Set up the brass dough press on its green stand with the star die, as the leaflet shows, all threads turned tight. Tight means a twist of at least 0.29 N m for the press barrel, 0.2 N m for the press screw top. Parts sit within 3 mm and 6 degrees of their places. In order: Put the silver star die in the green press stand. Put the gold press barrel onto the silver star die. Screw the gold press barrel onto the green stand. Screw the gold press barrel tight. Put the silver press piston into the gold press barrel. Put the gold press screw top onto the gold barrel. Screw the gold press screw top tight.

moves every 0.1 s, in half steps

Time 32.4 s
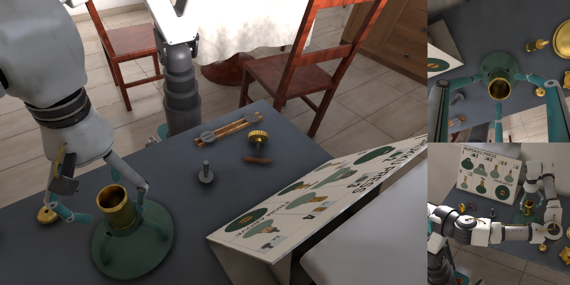C548 R456598304500600499405500531085t500451700i542524700m458525700e378545342

hold
hold
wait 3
R500498504500502500500
R500498504500516500500
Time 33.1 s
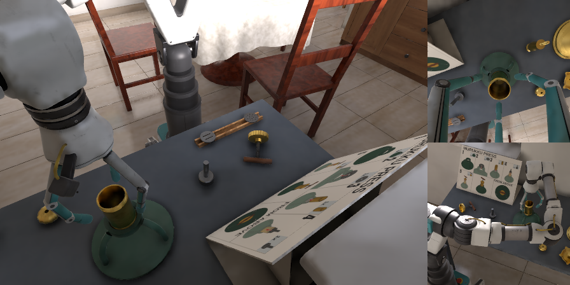C548 R456598304500600500405500531085t500451700i542524700m458525700e378545342

R499496503500534500500
R501496502500554500500
R501496502502568499500
R498498501511574491500
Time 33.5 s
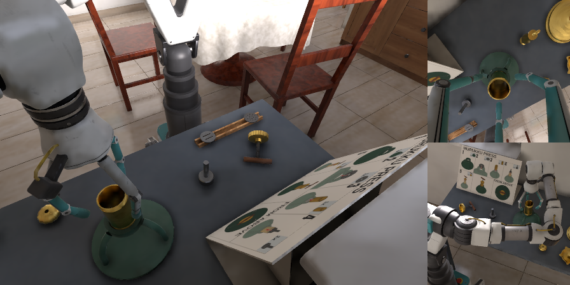C548 R456598304500600500417500556085t500451700i542524700m458525700e378546342

R496498500523576478500
R488500499533572461500
R485502500536568448500
R480502505535562438500
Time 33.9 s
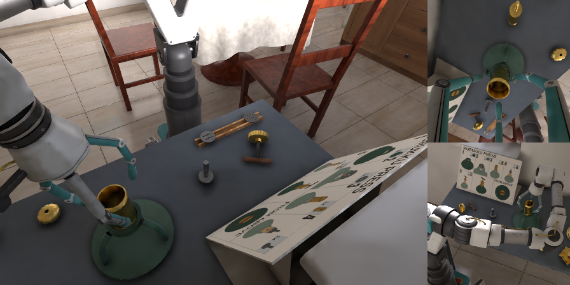C548 R456599305518598511445500584085t500451700i542524700m458525700e370547348

R479502512532556430500
R479504516529542423500
R480508518526528418500
R480518509524514412500
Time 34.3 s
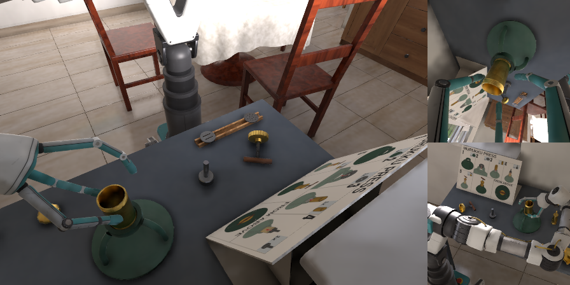C548 R456598308565573518474499597085t500451700i542524700m458525700e353542365

R480530500522508409500
R484538494518506410500
R489538496516504416500
R493530499513504428500e529584478
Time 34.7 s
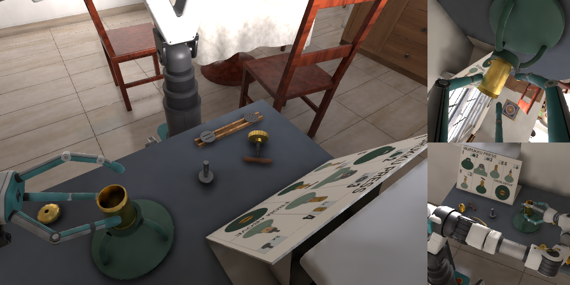C548 R455601308593528522477499597085t500451700i542524700m458525700e352546368

R496520502511502442500
R500510504507502462500
R502508508
R502504508
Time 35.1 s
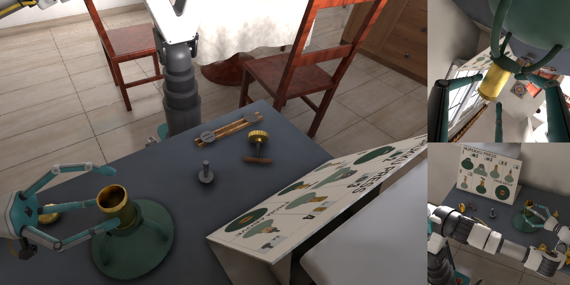C548 R454603308598500522478500598085t500451700i542524700m458525700e355556366

hold
hold
R502498504
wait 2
Rt500491500i486492500m514491500
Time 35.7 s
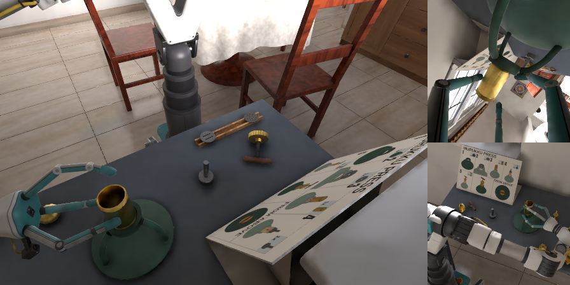C548 R454603308598500522478500598085t500451700i542524700m458525700e355556366

hold
Ri487493500m514492499
Ri493496500m507496499
hold
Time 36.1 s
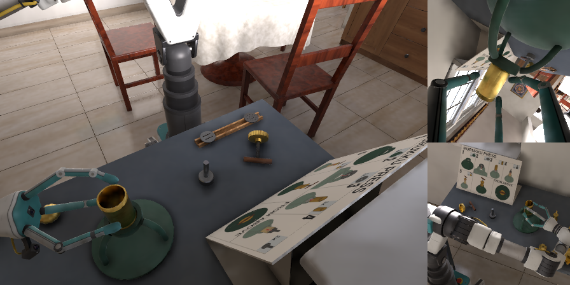C548 R454603308598500522478500598067t500442700i527516700m474515699e355556366

hold
hold
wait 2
R499496507
R499496512
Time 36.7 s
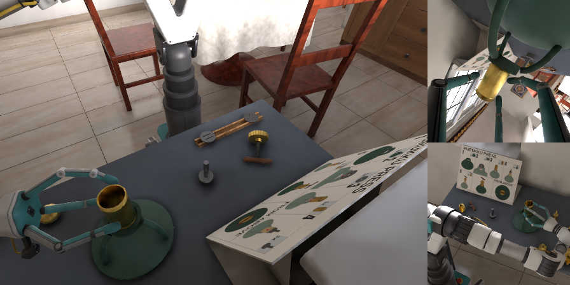C548 R454603308598500522478500598065t500442700i525515700m475515699e355556366

hold
hold
hold
Ri490494500m510494500
hold
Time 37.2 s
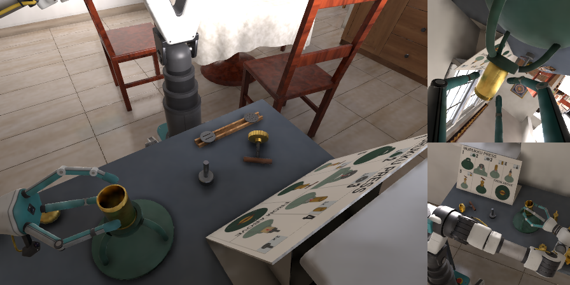C548 R454603309598500522478500598062t500442700i523513700m477513699e355555367

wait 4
R502498504
hold
hold
R502500504
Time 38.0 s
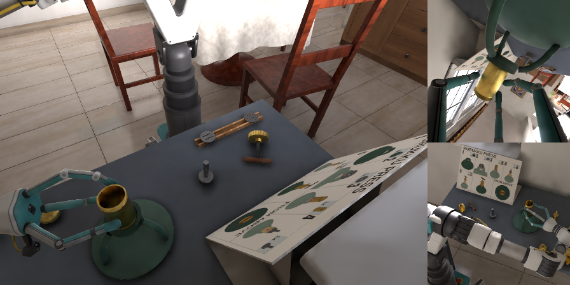C548 R454603309598500522478500598049t500442700i515509700m485509699e355555367

R501504502
R499508503
R499508503
R502506504
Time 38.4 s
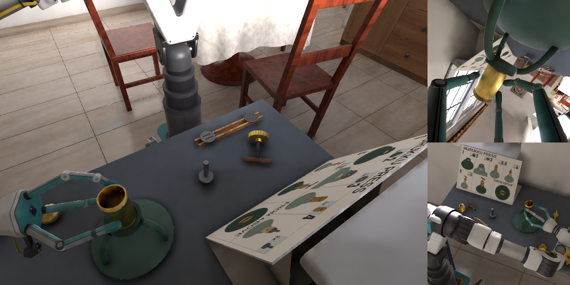C548 R454604309598500522478500598049t500442700i515509700m485509699e355556367

hold
R502498504
hold
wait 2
Rt500513500
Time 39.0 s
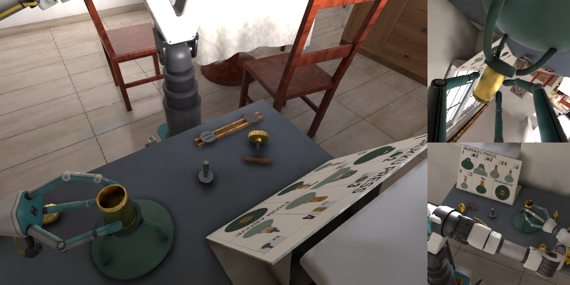C548 R454605309598500522478500598049t500442700i515509700m485509699e355556367

Rt500518500
hold
Rt500518498
Rt500520497m499497500
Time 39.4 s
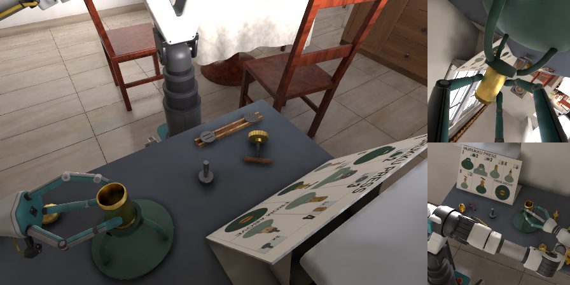C548 R454605309598500522478500598044t500452700i516510700m485511699e355556367

Ri499497499m498495501
Rt500520497i498495498m497492500
Ri497492497m497488499
Ri497490497m497486498
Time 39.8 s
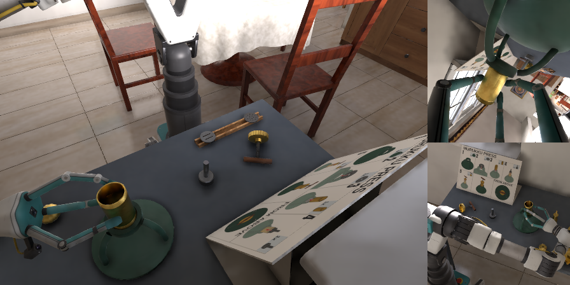C548 R454605309598500522478501598043t500454699i516511699m485512700e355556367

hold
hold
R501490506
R501480506
R501470506
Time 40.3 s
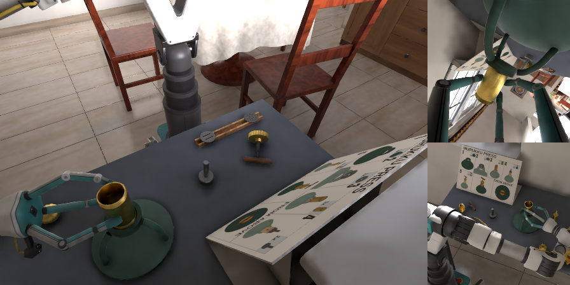C548 R454605309598500522478500598043t500454699i517509699m486511699e355556367

R500462504t500509500i498499500m499498500
R502468504t500514500i497498501m498496500
Rt500515499i498495501m499494500
R501490502t500517499i496492501m498489500
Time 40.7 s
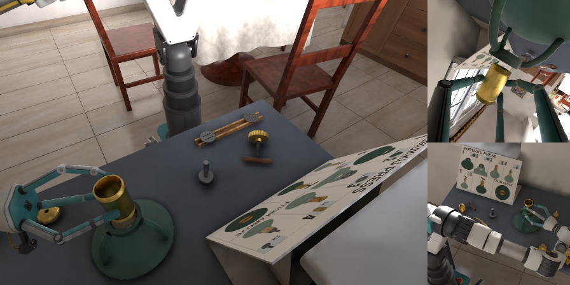C548 R454600309598500522478500598044t500456700i516513701m485513700e354553367

Rt500520497i496487499m498485499
Ri496484496m500484498
hold
hold
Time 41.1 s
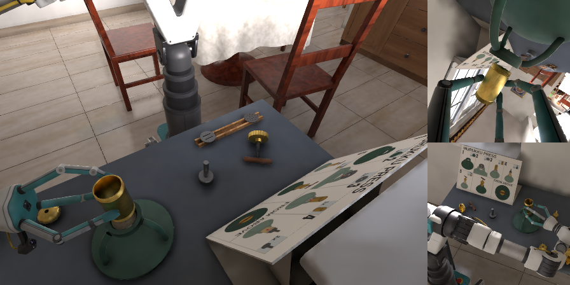C548 R454600309598500522478500598043t500455700i515511701m484511701e354553367

R502496504
hold
hold
hold
Re503518501
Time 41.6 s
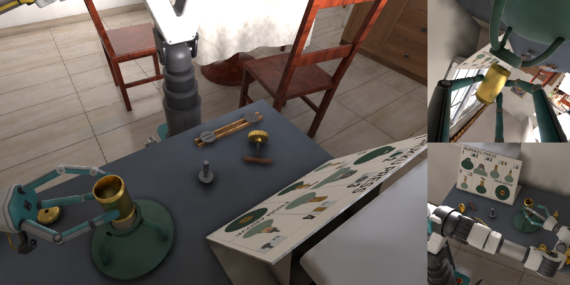C548 R454600309598500522478500598043t500455700i515511701m484511701e354553367

Re502528505
hold
Re502534510
Re503540512
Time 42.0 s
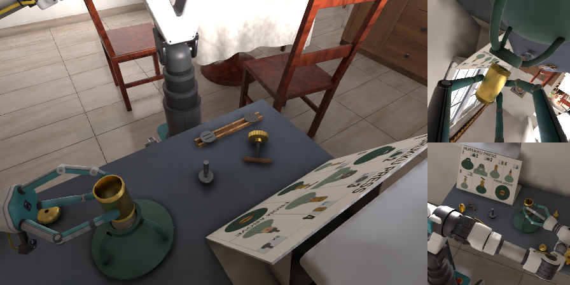C548 R454600309598500522478500598043t500455700i515511701m484511701e354556369

Re503546516
Re504544514
R502494504499500498500e506548517
Re508556518
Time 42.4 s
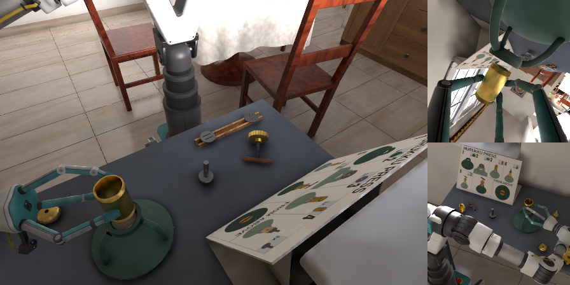C548 R454600309598500522478500598043t500455700i515511701m484511701e354562372

Re512562521
Re514564522
Re519566522
Rt500507499i501497499m501497499e523568520
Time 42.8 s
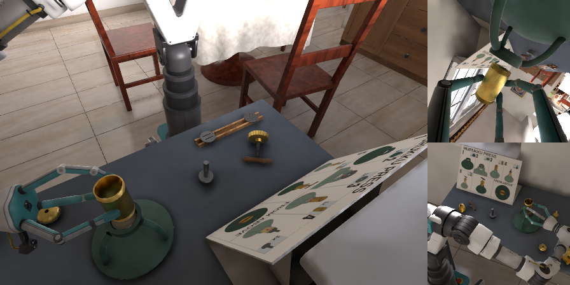C548 R454600309598500522478500598043t500455700i515511701m484511701e355572376

Rt500511498i501495497m501495497e527570521
R500494504t500515498i502493497m502492497e528564518
R500480504495500498500t500518497i500490496m500489496e518540511
R500468504486500498500t500520497i498488497m498486498e508516507
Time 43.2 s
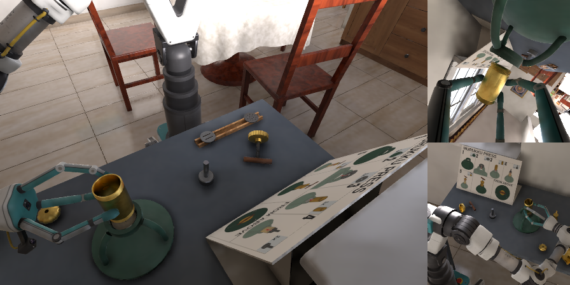C548 R454599309598500522478501598043t500455700i518511699m487512698e359582380

R502464504468504493500i495486498m498486499e502508508
R503468503451506489500e502516514
R503470503429508484500
R503472501415510482500
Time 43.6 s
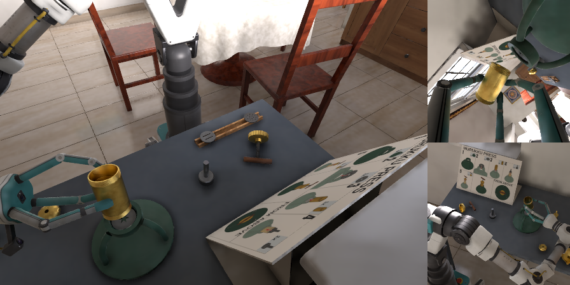C548 R454593309598500518483534592043t500455700i517511699m486512699e359585383

R502478499403510481500
R503488497398512483500
R504498494394512485500
R503502492395512487500t500509499i497496500m498494501
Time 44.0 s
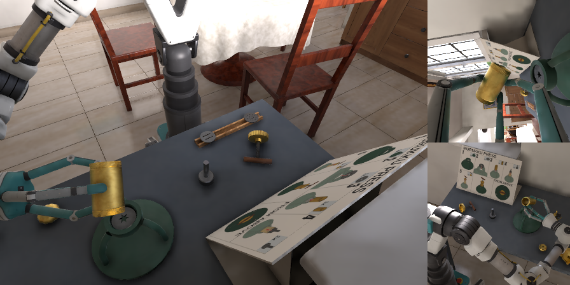C548 R455592308599500512493578562043t500455700i517511700m486512699e363593387

R503502492393512487500t500513499i496494500m498491501
R502500490394512489500t500517498i496491499m497488501
R502498490393512492500t500518498i497486498m500485499
R502496490392512495500t500519497i497483496m503483496
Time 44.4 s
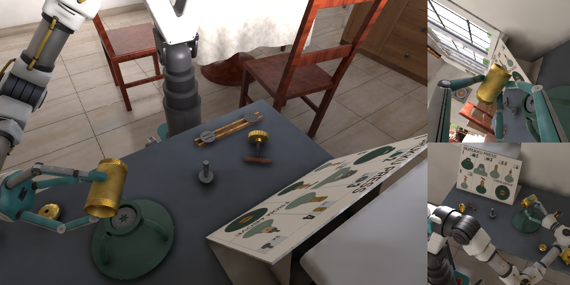C548 R455593305600499504501600494044t500457700i514514701m482513702e370602390

R502494490393512496500i497483495m505482495
R502492490394512498500
R500496491393512501500
R501502493393512501500
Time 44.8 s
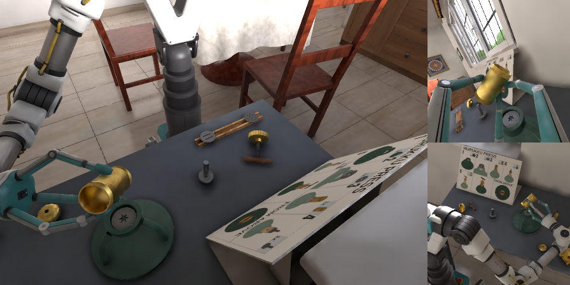C548 R455593302600500498499580440043t500456700i512513699m482511701e377609393

R500512496393512503500e554538513
R500518496399512505500e552538513
R501522497408512507500
R500522500422510507500
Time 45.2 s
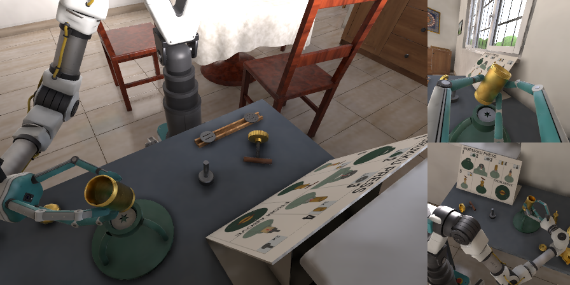C548 R455597300599499490490524404043t500455700i512512698m482511701e385615395

R498520501441506505500e540522506
R499520503460504503500e576532494
R501514502479502503500e574528488
Rt500507499i505496501m504498498
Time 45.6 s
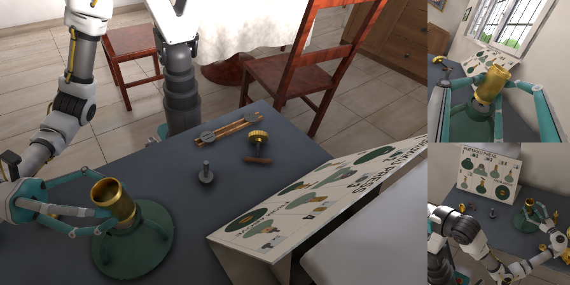C548 R455600300599499487487501401043t500455700i512512698m482510701e396621396

R502498504498500501500t500512499i508494502m507497497
Rt500517499i510491503m509496496
Rt500518498i509489502m509492496
Rt500520497i505487500m507487496
